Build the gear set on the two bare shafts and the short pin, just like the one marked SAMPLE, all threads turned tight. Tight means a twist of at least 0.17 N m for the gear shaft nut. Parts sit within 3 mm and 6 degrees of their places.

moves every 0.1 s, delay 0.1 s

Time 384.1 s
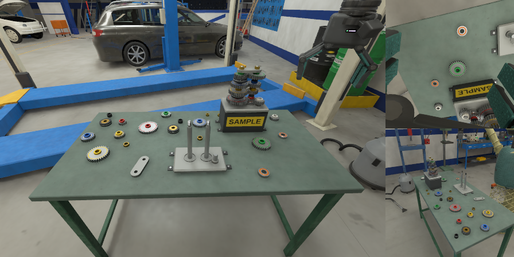C536 R587539360500600500412500547112e615473244 E528535

hold
B500500504
B501500513
B503500527
R498500502 B504500540
B505500551
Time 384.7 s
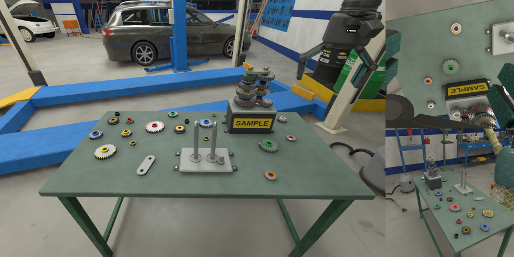C536 R587539360500600500412500547112e615473242 E528535

R498500501 B506500561
B507500568
B507500573
R499500501 B507501576
B508501576
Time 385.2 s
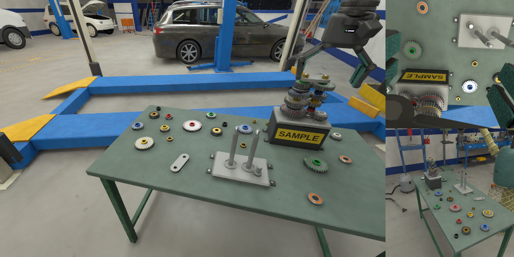C536 R587539360500600500412500547112e615473240 E528535

B508501572
B507500567
B506500560
B505500550
R500500499 B504500538
